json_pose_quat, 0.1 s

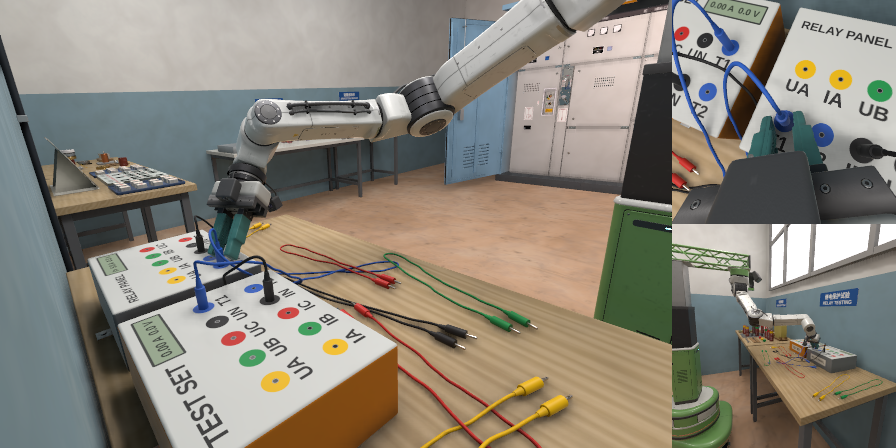R 852 -343 117, 54 40 -75, 59 -81 -1, 22. Base. Camera 999 238 335, -52 -80 -31, -83 56 -6
{"arm": {"position": [0.852, -0.343, 0.117], "rotation": [0.115, -0.889, -0.286, -0.338], "gripper": 0.022}, "base": [0.000, 0.000, 0.000]}

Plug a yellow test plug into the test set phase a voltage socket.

{"arm": {"position": [0.849, -0.345, 0.124]}}
